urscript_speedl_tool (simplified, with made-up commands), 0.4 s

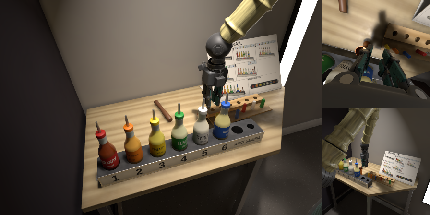R 179 475 642, -1 100 0, 96 1 27, 28. Camera 623, -4 61 79, 100 6 0

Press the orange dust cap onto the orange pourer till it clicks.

speedl(in_tool([0.012, 0.178, 0.100, 0.00, 0.00, 0.00]), a=5)
rq_move(191)
